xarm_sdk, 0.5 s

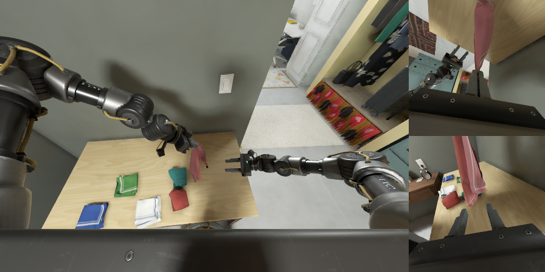R 457 -127 937, 11 93 -34, 99 -12 0, 43. L 467 41 1129, 24 -54 -81, 91 42 -1, 2. Base. Head 0 52. Camera 126 1 1628, 61 0 -79, 0 -100 0
right.set_servo_cartesian([457.5, -126.8, 937.1, 180.0, -69.9, 83.3])
right.set_gripper_position(334)
left.set_servo_cartesian([466.7, 41.2, 1128.6, -179.2, 36.0, 115.4])
left.set_gripper_position(14)
base.move(0.0, 0.0, 0.0)
head.move(0.0, 52.1)

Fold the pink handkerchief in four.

right.set_servo_cartesian([457.3, -127.2, 937.1, 180.0, -69.9, 83.3])
left.set_servo_cartesian([468.2, 44.9, 1128.6, -178.5, 41.9, 96.7])
left.set_gripper_position(0)
